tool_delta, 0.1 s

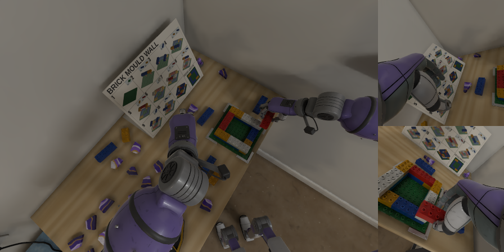R 317 676 291, 0 100 1, -81 -1 58, 25, tips 14 26 124, 25 66 126, 6 67 125, -10 42 56. L -16 490 170, -2 97 25, 8 26 -96, 47, tips 15 -16 124, 24 -77 125, 6 -78 125, -10 -40 66. Base. Camera 769, -2 94 35, 100 2 0

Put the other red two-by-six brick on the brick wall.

R554506500501501503485t505535485i496480493m499483493r500500500 L500500500t500500500i500499500m500500500r500500500 B500500500
